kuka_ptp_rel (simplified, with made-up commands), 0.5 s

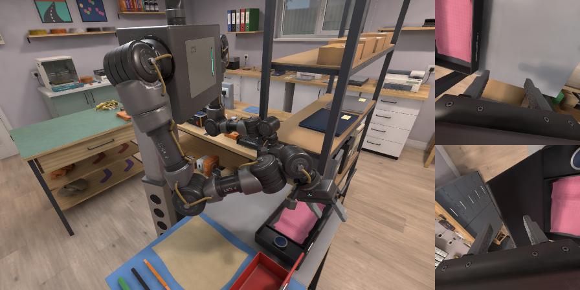R joints 15 3 -14 105 -10 -84 -43, 586 -168 215, 57 6 -82, -77 39 -51, 63. L joints -6 2 -18 116 -2 -100 89, 379 155 115, 16 -5 -99, -92 36 -16, 70. Torso joints 941. Base. Camera 463 -688 706, -34 80 -49, 93 37 -4

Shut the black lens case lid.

R: PTP_REL {A1 -6.85, A2 -1.82, A3 -1.09, A4 7.92, A5 -0.12, A6 -4.15, A7 0.53}
L: PTP_REL {A1 -0.06, A2 -0.05, A3 0.15, A4 0.03, A5 0.02, A6 0.03, A7 -0.18}
